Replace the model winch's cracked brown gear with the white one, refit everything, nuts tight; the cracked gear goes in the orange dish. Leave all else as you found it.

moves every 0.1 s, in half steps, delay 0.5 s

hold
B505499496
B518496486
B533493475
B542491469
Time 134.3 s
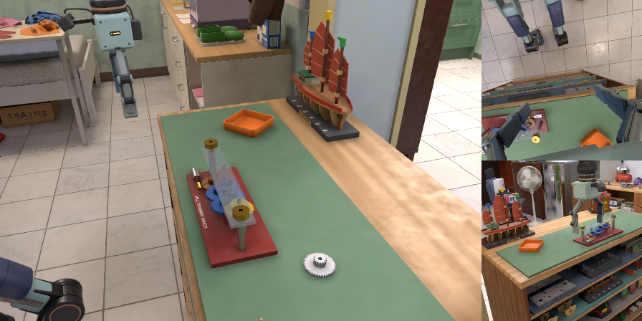C531 R437578440500600500464500593138e366476399

B541492470
B531494477
B515497488
hold
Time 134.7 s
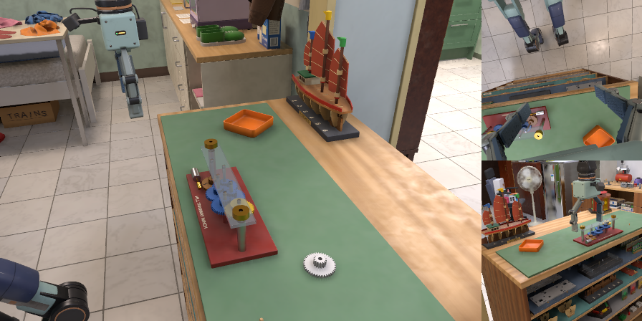C531 R446577437501600500467500594138e374476399

hold
hold
hold
hold
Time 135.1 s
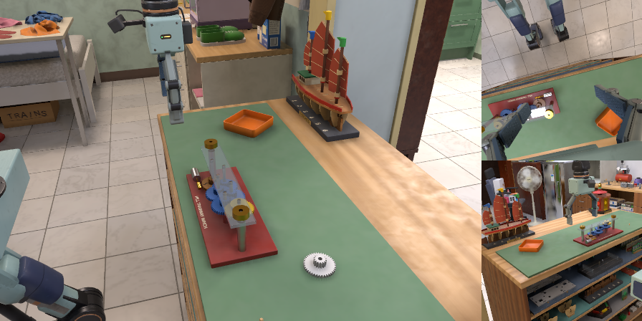C531 R464578432500600500474500597138e388476399

R506500497500526500493
R513502494500554500481
R519502492500578500500
R523502490500598500475
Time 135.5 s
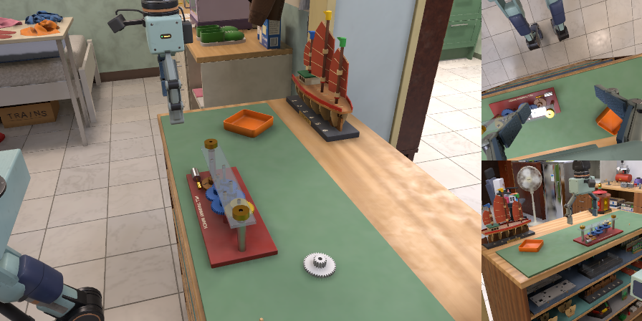C531 R463578432500600500474500596138e387476399

R524502489500608500500
R524504489500608500487
R524502489500608500500
R524502489500608500481
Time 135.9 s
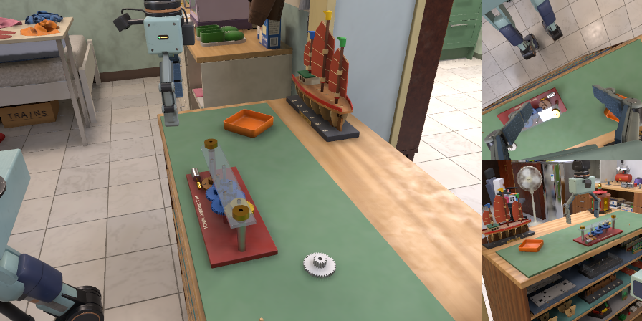C531 R465578431500600500509500600121e389476400

R524502489500610498500
R524502489500608498481
R524502487500608500500
R526502487500610500481
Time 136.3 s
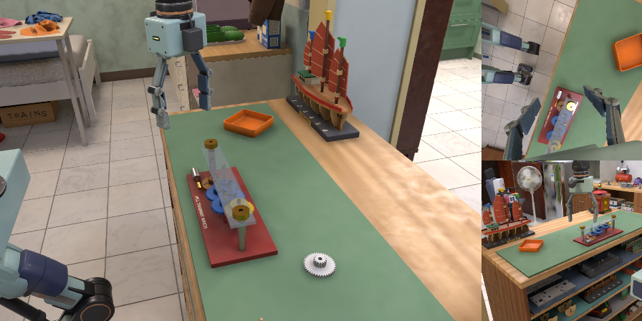C531 R470578429500600500578500563094e393477402

R524502489500610500500
R524502489498608500482
R524502489498606500500
R523504492500598498490
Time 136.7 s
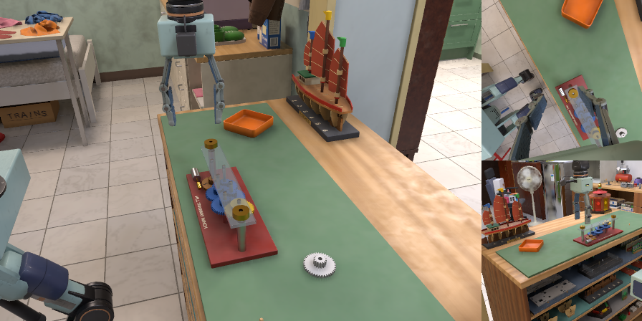C531 R476579427500600500599500487070e396479404

R515502493500572498500
R509502494500546500500e501508538
R508500497500528500500e496510547
hold
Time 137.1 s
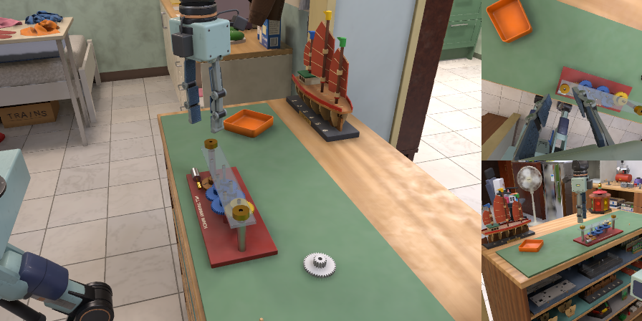C531 R481579424499600500559500419046e400480407

hold
hold
hold
hold
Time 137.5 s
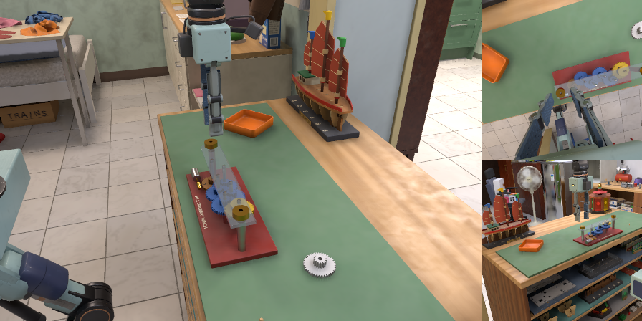C531 R484580423500600500522500402043e401482414

R498502500
R494512501500494500500
R490524502500490500500
R494534501500492500500
R498540500
R500534500
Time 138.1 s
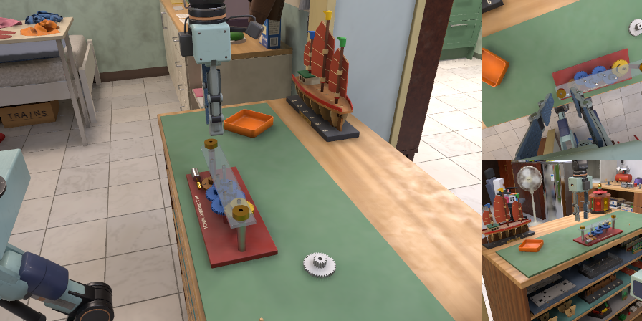C531 R484580423500600500521500402043e401482414

R498520500
R500508500
hold
hold
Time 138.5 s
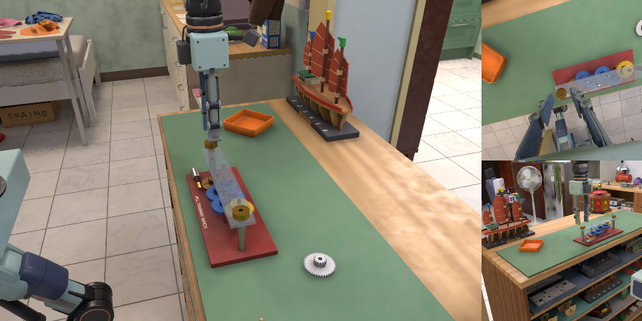C531 R482585423500600500526500404043e402483415

R500498500500500500473
hold
hold
hold
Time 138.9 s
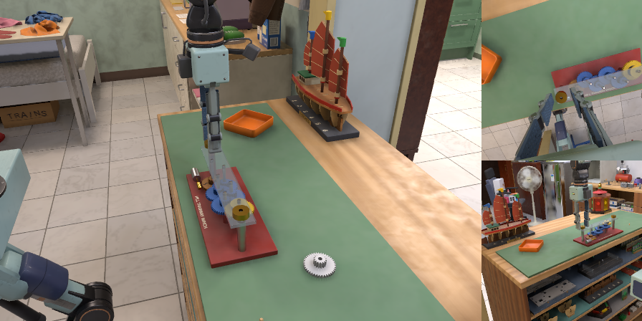C531 R482589423500600500526500404043e403483416

hold
hold
hold
hold
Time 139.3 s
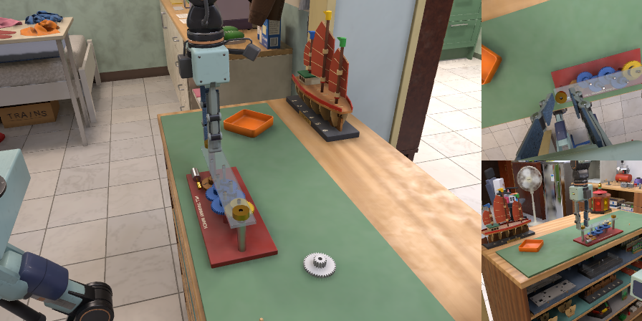C531 R482589424500600500526500404028e403483416

R502500498500456500500
R502500498500410500500
R501500496500392500500
R501500496500390500500
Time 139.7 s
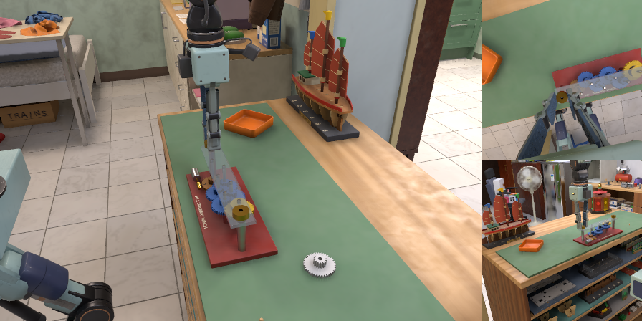C531 R482589424500600500526500404026e403483416

R503500493500392500500
R503500493500390500500
R503500493500390500500
R505500493500390500500
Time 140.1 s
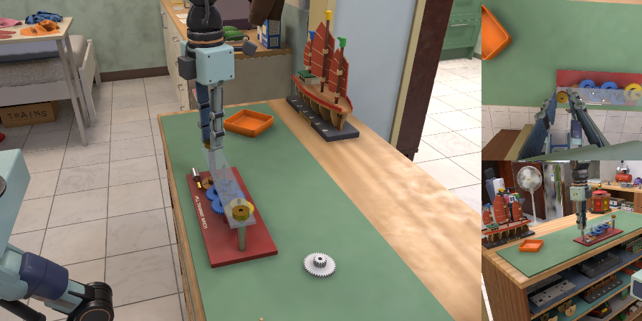C531 R482589424500600500571500430026e403483413

R507500493500390500500
R507500493500390500500
R509500494500390500500
R509500494500390498500
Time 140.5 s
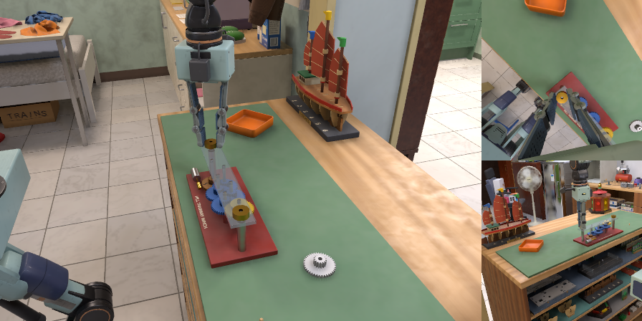C531 R482589424500600500600500502026e403482410

R509500494500392498500
R509500496500392498500
R511500496500390498500
R512500498502390498500
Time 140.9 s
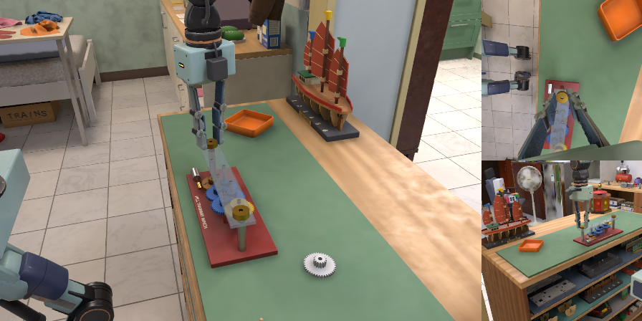C531 R481589424499600501567500574026e404482406

R510500498502390498500
R510500500502388498500
R510500500502390498500
R510500500504388497500
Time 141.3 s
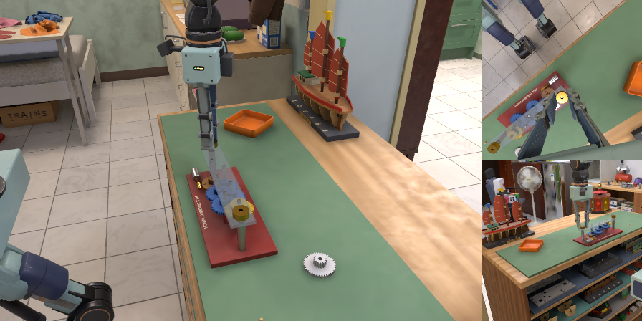C531 R481589424499600500494500600026e405482403

R509500502504390497500
R509500502502390500500
R507500503502390500500
R507500503502390500500
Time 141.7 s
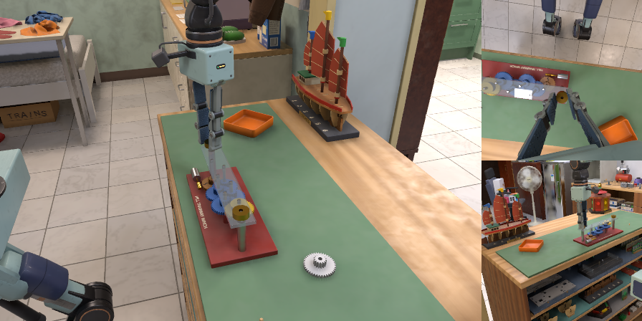C531 R481589423499600499423500564026e406482401

R505500503502390500500
R505500503502390500500
R502500502502392500500
R502500502502390500500
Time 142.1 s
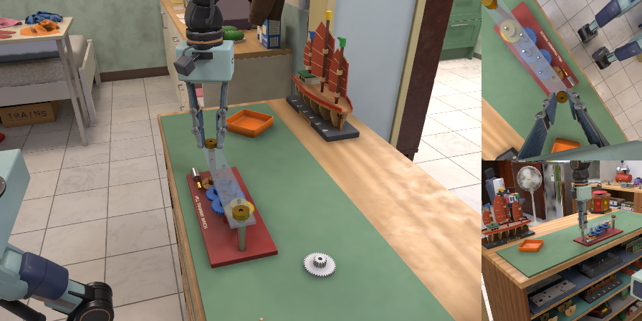C531 R482589423499600500401499490026e407482398

R502500502502390500500
R502500500502396500500
R502500500502422500500
R502500498502450500500
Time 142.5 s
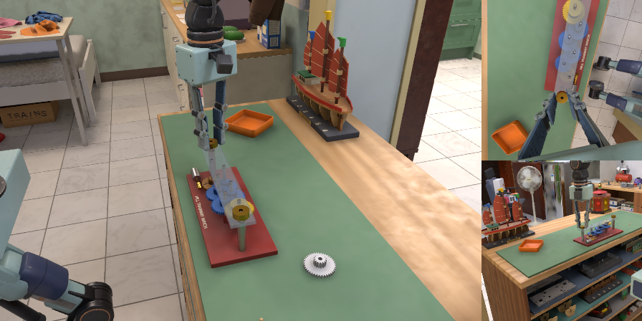C531 R482589423500600500439499421026e408482395

R502500498502464500500
R502502498500466500500
R500502498500466500500e512508467
R500502498500466500500e523516439
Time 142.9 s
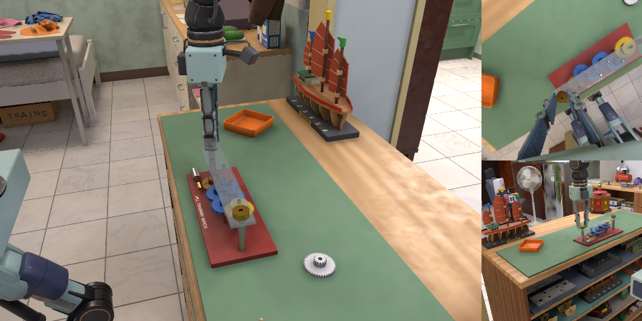C531 R482589424500600499507499400026e409483392

R501502496500478500500e521514447
R501500496
hold
R501500496500500500500
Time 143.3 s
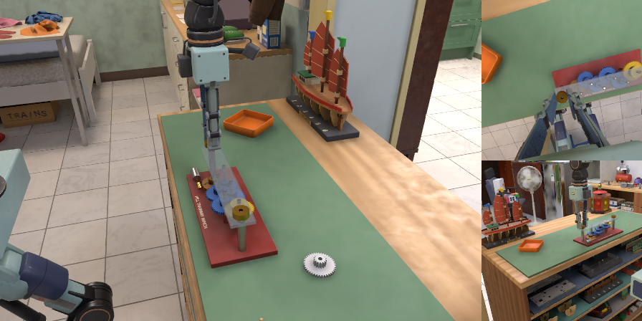C531 R482589424500600500533500406026e410483388

hold
R500500500
hold
hold
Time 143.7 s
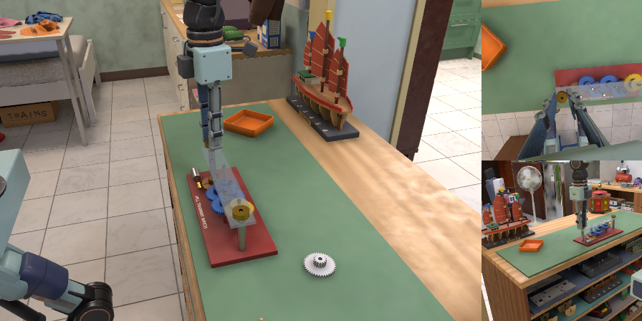C531 R482589424500600500543500410026e413485382

hold
R500500498500500500512
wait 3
R500500502
R500500500500528500500
R502502498500572500500
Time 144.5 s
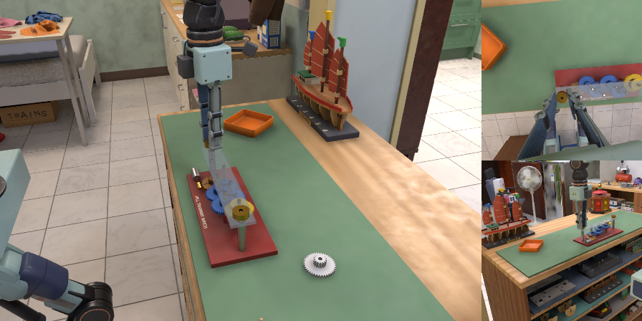C531 R482589424500600500543499410029e413485382

R502500498500600500500
R500500500500606500500
R500500500500608500500
R500500500500608500500
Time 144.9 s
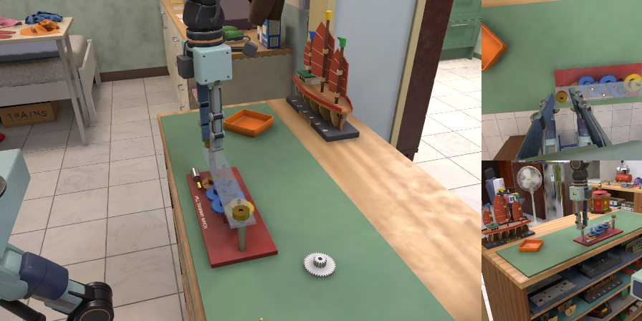C531 R482589424500600500541500409038e413485382

R500500500500608498500
R498500500500608498500
R500498500500610500500
R500500500498608500500
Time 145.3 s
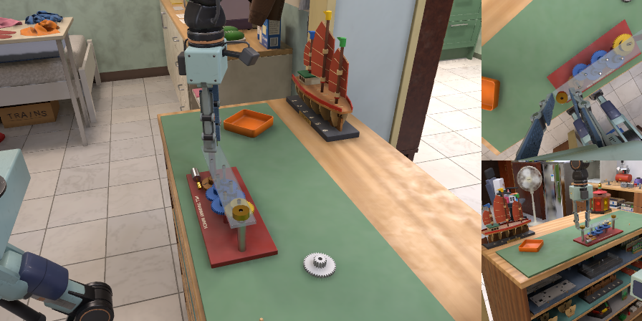C531 R482589423500600500470500404038e411484387

R500500500498608500500
R500500500500608500500
R500500500500608500500
R500500500500608500500
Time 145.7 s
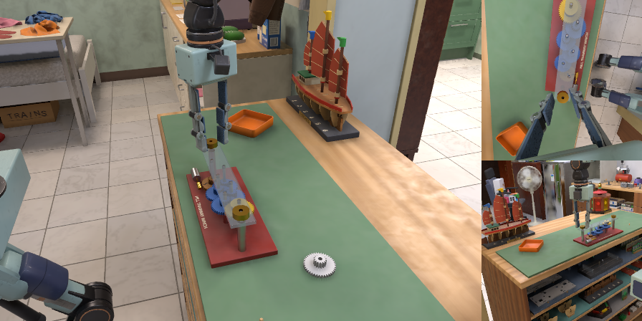C531 R482589423500600500410501456038e409482391

R500500500500608500500
R500500500500608500500
R500500500500608500500
R500500500498606500500
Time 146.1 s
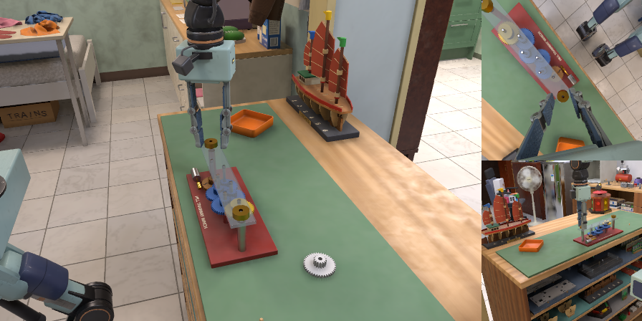C531 R482589423500600500406500534038e408482395

R500500500498608500500
R500500500500608498500
R500500500500606498500
R500500500500608500500
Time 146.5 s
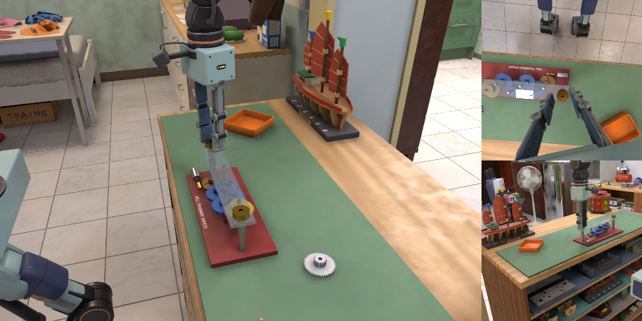C531 R482589423500600500460500592038e407482398

R500500500500608500500
R500500500500608500500
R500500500500610500500
R500500500500608500500
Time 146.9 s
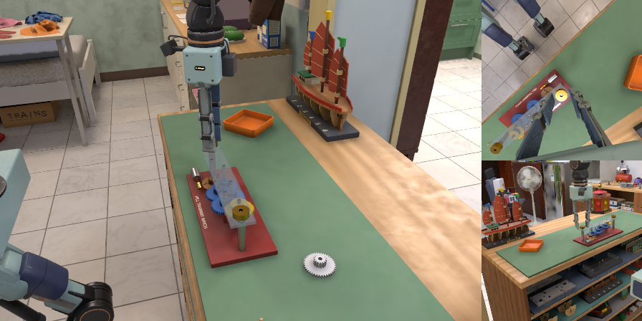C531 R482589423500600500538500592038e406482401

R500500500500606500500
R500500500498606500500
R500500500498610500500
R500500500500608498500e497500505
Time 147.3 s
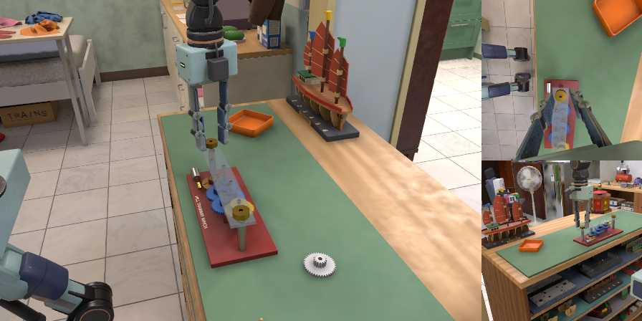C531 R482589423500600500593500536038e405482404

R500500500500594498500
R500500500500570500500
R500500500500556500500
R500500498500552500500
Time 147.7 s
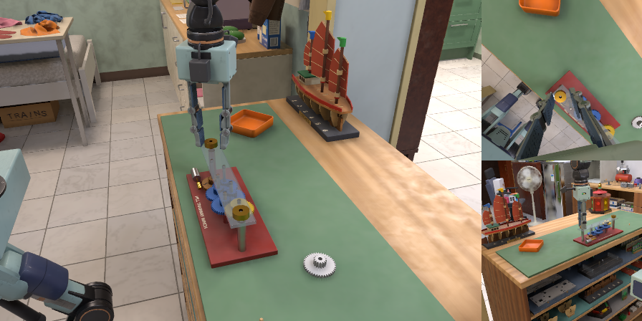C531 R482589423499600500591500458038e405482407

R500500500500542500500e494502525
R500500502500520500500
hold
hold
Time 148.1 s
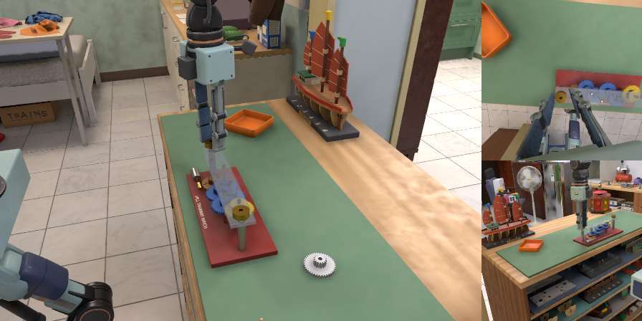C531 R482589423500600500549500413038e404482408

R500500498500500500477
hold
hold
hold
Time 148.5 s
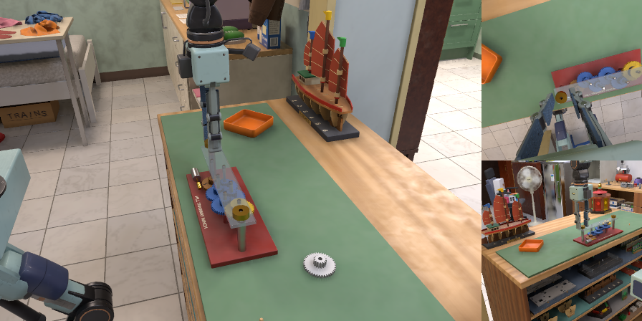C531 R482589424500600500526500404038e403482411

hold
hold
R502500498498494500500
R502500498498458500500
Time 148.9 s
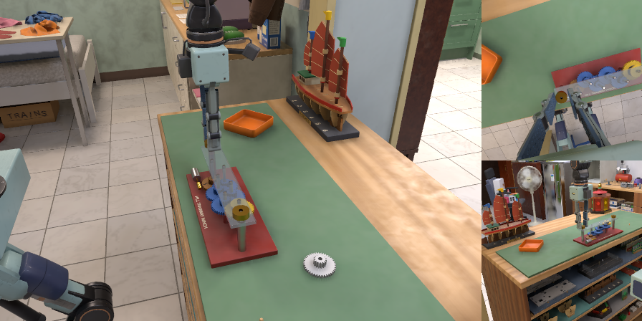C531 R482589424500600501526501404026e403482411

R502500498500418500500
R502500498500398500500
R501500496500390500500
R501500496500390500500
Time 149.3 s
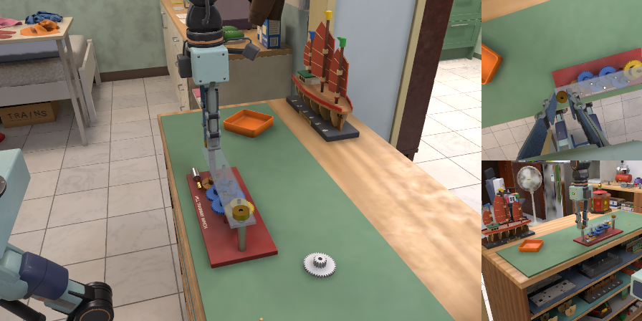C531 R482589424500600500527500404026e404482411

R501500496500392500500
R503500495500390500500
R503500495500390500500
R505500495500390500500
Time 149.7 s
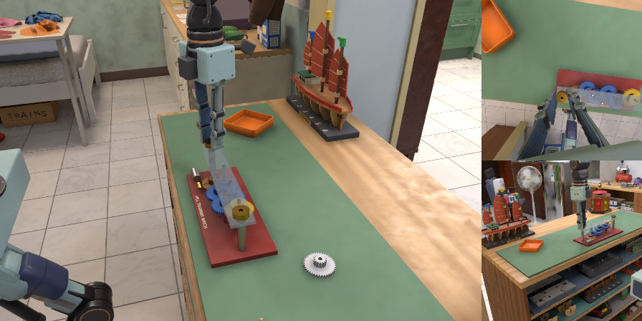C531 R482589424500600500576500435026e404482408

R505500495500390500500
R505500495500390500500
R508500497500392500500
R508500497500390500500
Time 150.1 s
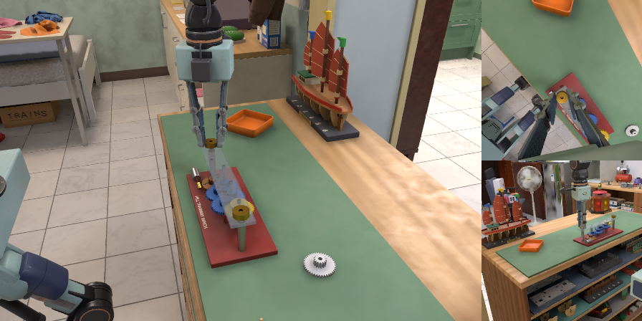C531 R482589424500600500599500511026e405482405

R508500499502390498500
R504500499502390498500
R504500499502390498500
R504500499500390500500
